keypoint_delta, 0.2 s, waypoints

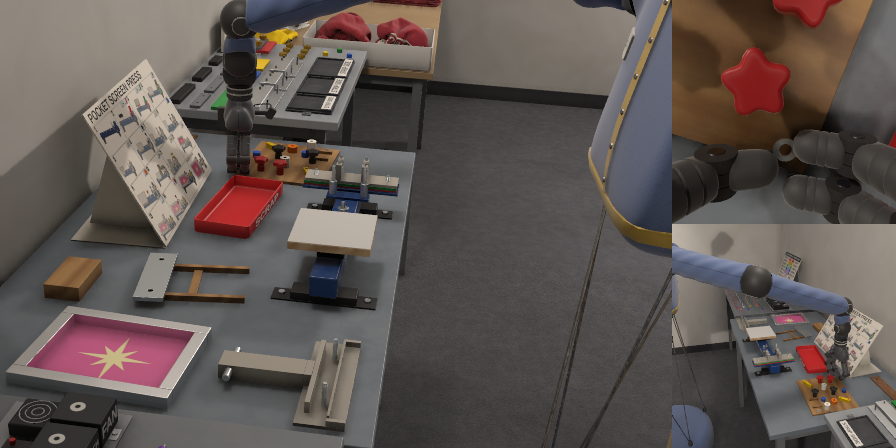R -191 785 1976, 0 100 0, 7 0 -100, 5, tips 0 -15 158, 15 15 160, -15 10 159. Base. Camera 801, 2 42 91, 100 -5 0

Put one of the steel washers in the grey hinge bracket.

R511472489501500496500500505t500501499i500498499m500501500 B500500500
